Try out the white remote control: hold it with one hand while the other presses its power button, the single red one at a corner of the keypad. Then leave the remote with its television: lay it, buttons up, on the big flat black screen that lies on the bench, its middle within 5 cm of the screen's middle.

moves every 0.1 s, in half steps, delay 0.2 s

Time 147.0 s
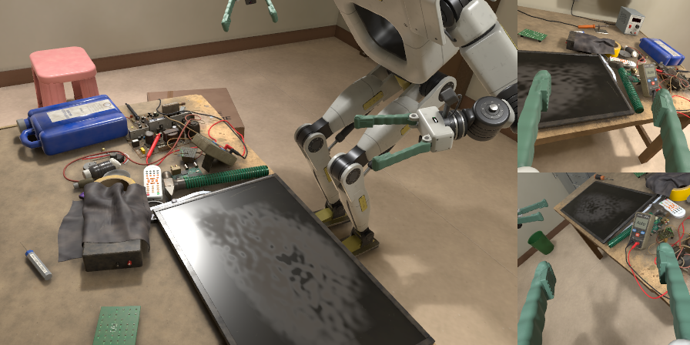C536 R500608570508540409404527504124e467549707 L563628457403523491488490599124e689639510

hold
R500506500e495528506 L500506500
R500520497e493532502 L500520500e514500499
R494540498501500498500e497510487 L498536499e521504496
R493558497503500497500e493520484 L498548499e518516499
R494574495502500494500e486552486 L500556500500500500500e513524503
R493576497502500494500e482566488 L499554502e509528505
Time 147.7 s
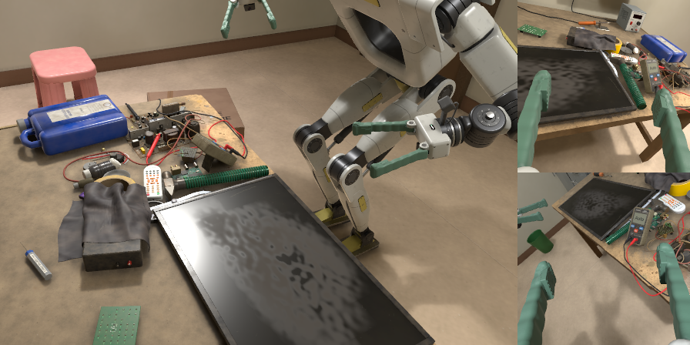C536 R500614569508541409404527504124e466553706 L563634457403524491488490599124e691639509

R491562498e485556493 L499544502e506528502
R493556497503500497500e487552494 L501538498e506528502
R495558496e486554491 L501538498e504528501
R495554496503500497500e488550493 L500534500e506526499
R496536499e493534497 L500522503e507522498
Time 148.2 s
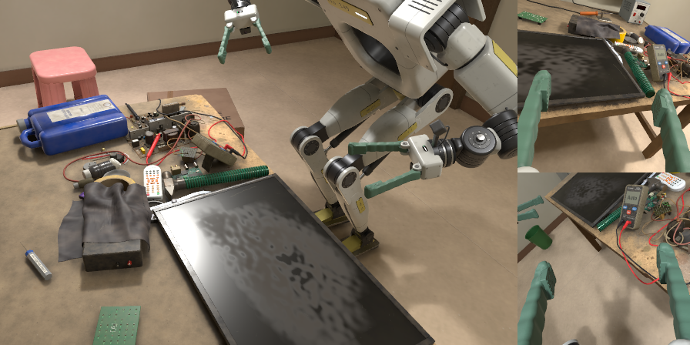C536 R498633568510542410405531504124e462568703 L563647457403524491488490599124e694647510

R498514499e497514500 L502504501e507508498
Le503500500
hold
hold
hold
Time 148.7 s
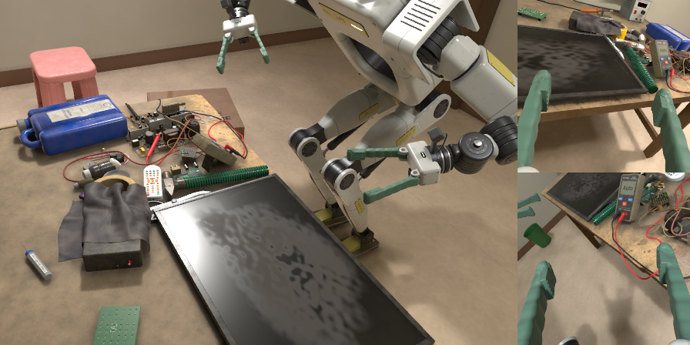C536 R497639568510543410405532505124e460575703 L563650457403524491488490599124e695650509

L485492496500498503500
L468482495502496507500
L444470490504492511500
L422462485506488512500
L406462486508484512500
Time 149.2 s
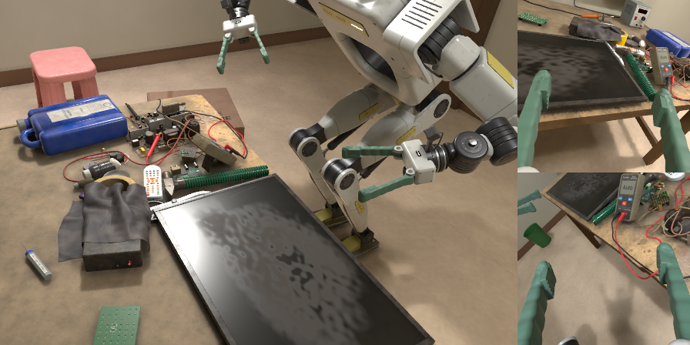C536 R497639568510543410405532505124e460575702 L558647456403521489486488598124e693652508

L399468485511482512500
L398480487515482510500
L399490488515482507500
L407498491515484504500
L413500496516486503500e418514449
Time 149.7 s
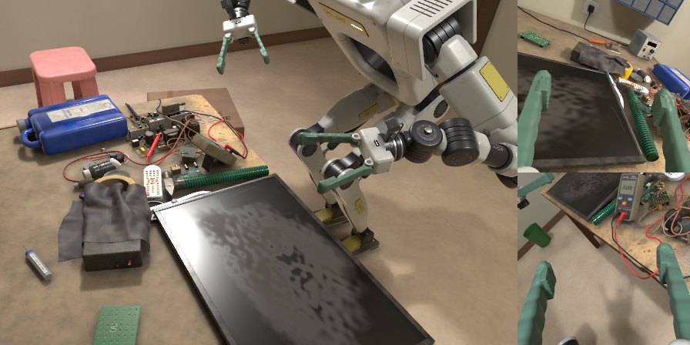C536 R497639568510543410405532505124e460575702 L532639452404512476474476594124e677658491

L419502499514486501500e416512455
L420502500514486499500
L422502504515486497500
L421502505515484497500
L418504509517484495500e372534499
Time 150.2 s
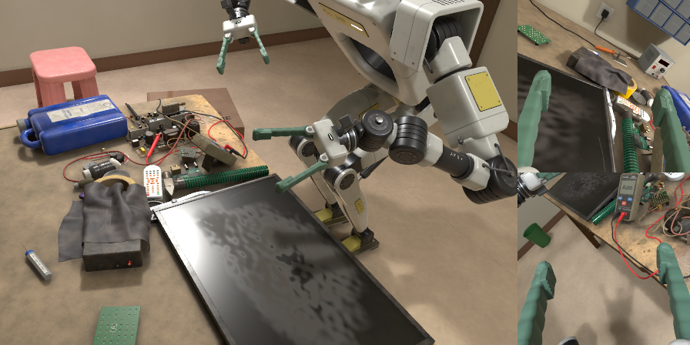C536 R497639568510543410405532505124e460575702 L509639451407515465462464585124e653663478

L417502513518486494500e364528506
L414502518519484492500e357514505
L410504519520482488500e349502509
L410502522521482486500
L410502528523480485500
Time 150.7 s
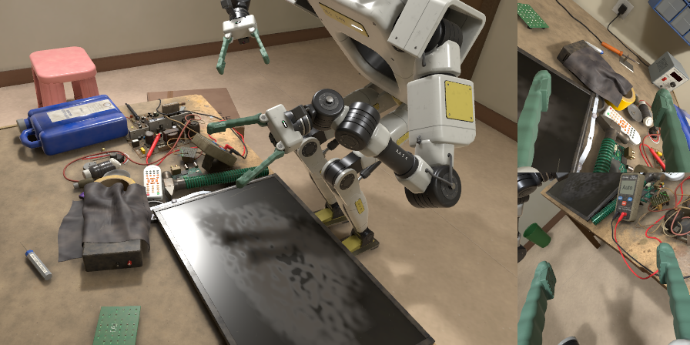C536 R497639568510543410405532505124e460575702 L486640454415527455448453571124e619669476

L411504531524480483500
L411504536522478482500
L418508541522476479460
L425512545520476478460
L433520548520476478460
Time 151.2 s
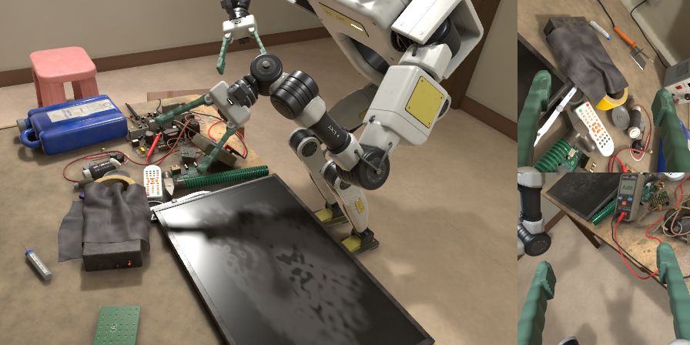C536 R497639568510543410405532505124e460575702 L462641462430549448429450549124e576665487

L442528546519474480460
L452534546518474478460
L462536544515474479468
L472538544513474477500
L482540542512474479500
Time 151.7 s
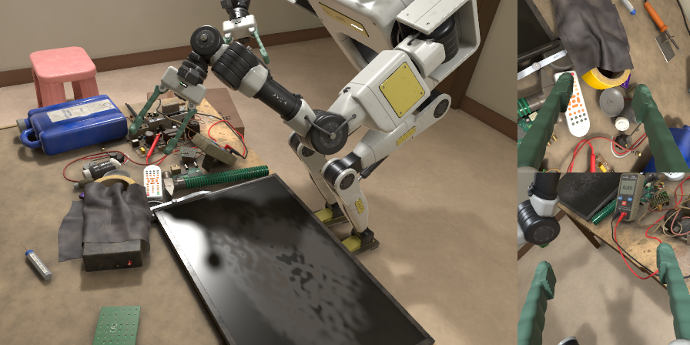C536 R497639568510543410405532505124e460575702 L446648475456571445411460521067e549649500

L489538542512472479500
L499536540509472479500
L505530538507476482500
L507522529504484485500
L506512518503490490500
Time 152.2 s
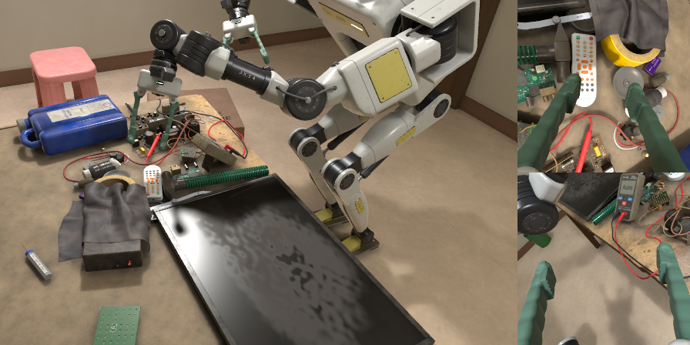C536 R497639568510543410405532505124e460575702 L442658486486582445403479493056e535633513

L504504508
hold
hold
hold
hold
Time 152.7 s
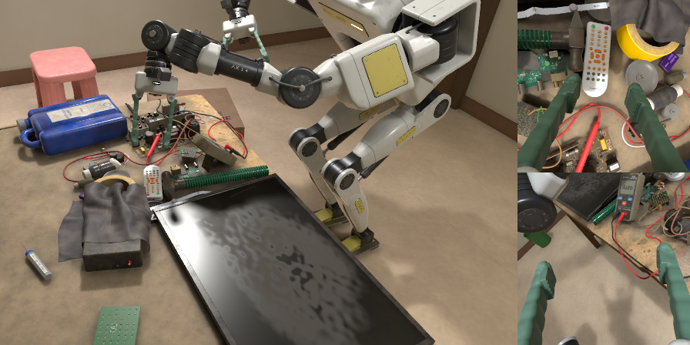C536 R497639568510543410405532505124e460576702 L443660489494584446402485486056e531628518

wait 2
L500512500501498498500e501506498
L500526497501496496500e500504503
L502544494501494493500
L502552491500494490500
L503552490501496493500
L503542490500498497500
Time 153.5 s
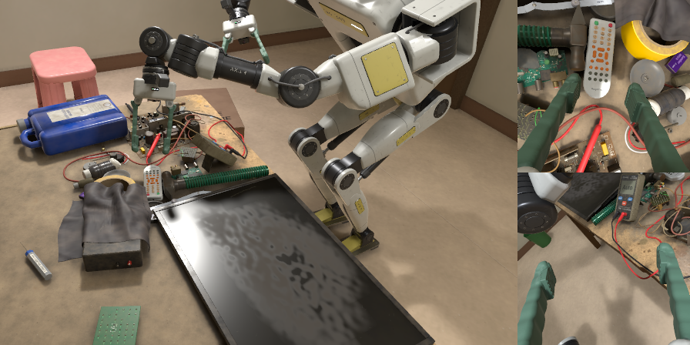C536 R497639568510543410405532505124e460575702 L444665489499584446402488484056e531628519

L503534490
L500524490
L501512496
hold
hold
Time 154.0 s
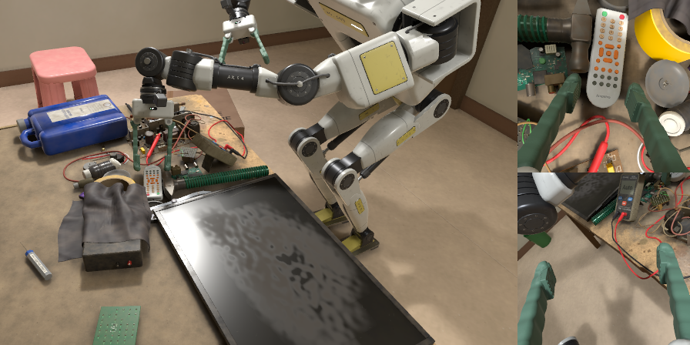C536 R497639568510543410405532505124e460576702 L444676486503584446402492482056e531628520

L498500499500500500471
hold
hold
hold
hold
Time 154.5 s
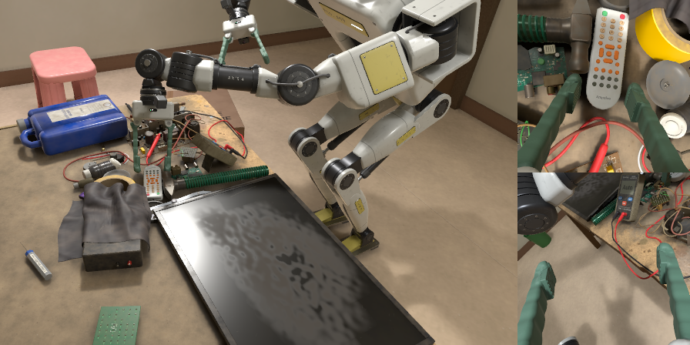C536 R497639568510543410405532505124e460576702 L444676486503584446402492481051e531628520

hold
hold
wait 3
Le500506503
hold
L499492504500500500500
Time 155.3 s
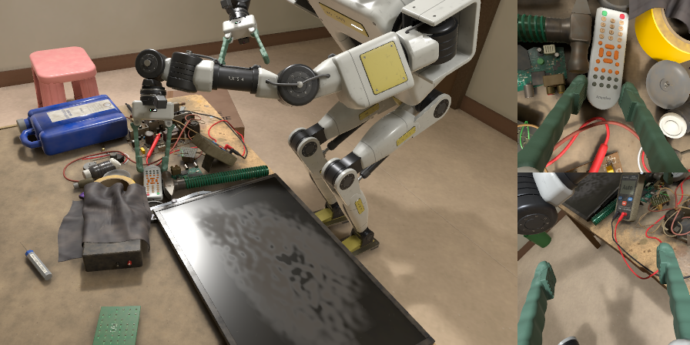C536 R497639568510543410405532505124e460576702 L444676486503584446402491482040e531628520

L499482507
L498466512
L500454513
L498456509499500502500
L500468503
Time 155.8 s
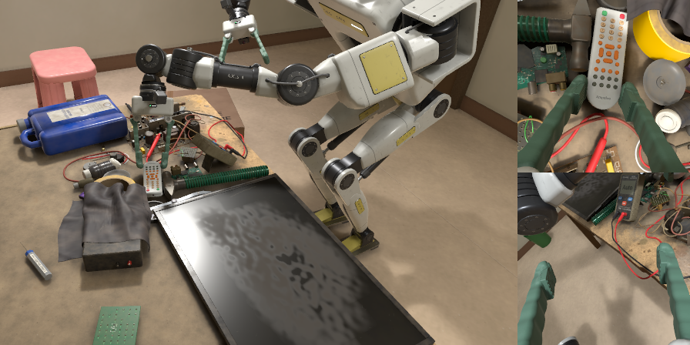C536 R497639568510543410405532505124e460576702 L444673487503585447402491481040e531628520

L503482500499500502500
hold
hold
hold
hold
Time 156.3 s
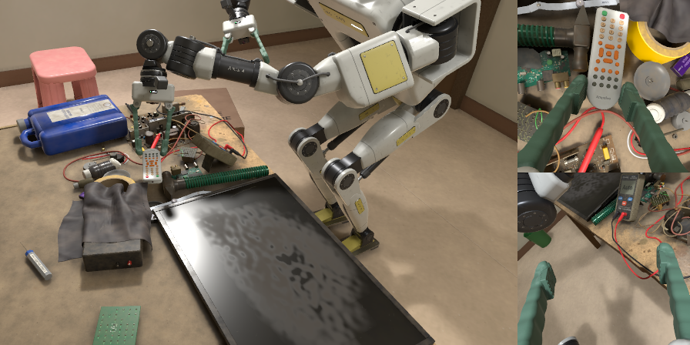C536 R497639568510543410405532505124e460576702 L444665488501584446402490482040e531627519

hold
hold
hold
hold
hold
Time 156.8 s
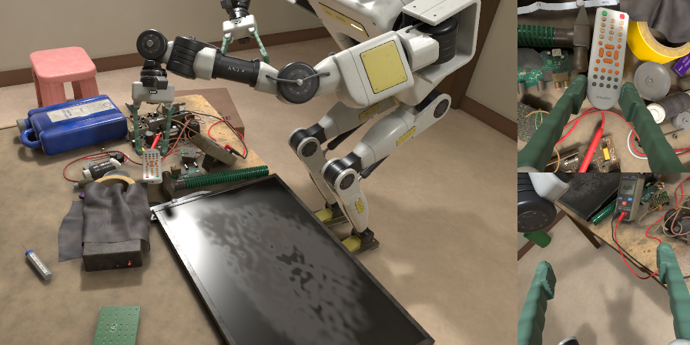C536 R497639568510543410405532505124e460576702 L444665488501584446402490482040e531627519

L500498500
L500488500499502502500
L501476498499504504500
L501460493498508506500
L498450483495512506500
